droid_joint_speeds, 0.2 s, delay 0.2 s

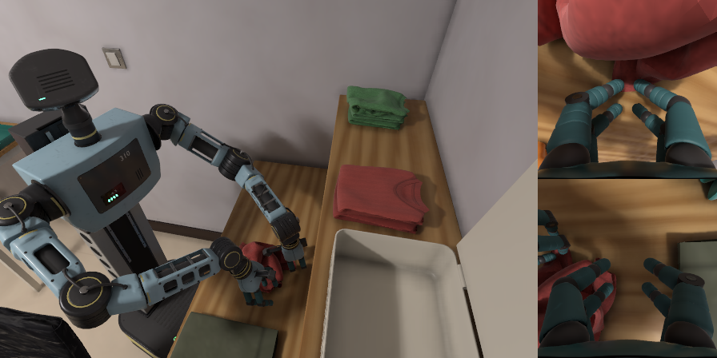R joints 75 15 -94 77 -120 60 -33, 575 21 71, 38 19 -90, 24 -96 -10, 40, tips 18 -28 131, 19 28 131, -19 28 131, -19 -28 131. L joints 57 17 -59 57 42 -89 -17, 593 185 19, 9 17 -98, -65 76 7, 11, tips 19 15 131, 19 -12 130, -19 -14 131, -19 14 131. Torso joints 693. Base. Camera 828 -333 921, -39 63 -67, 87 49 -5

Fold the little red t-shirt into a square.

[0.00, 0.01, 0.00, 0.02, -0.01, 0.00, 0.01, 0.64, 0.000, 0.000, 0.000, 0.000, 0.000, 0.000, 0.000, 0.000, 0.000, 0.000, 0.000, 0.000, 0.13, -0.21, -0.04, -0.39, -0.05, 0.09, -0.09, 1.00, 0.000, -0.008, -0.002, 0.000, 0.010, -0.001, 0.000, 0.008, -0.004, 0.000, -0.008, -0.004, 0.000, 0.000, 0.000, 0.00]
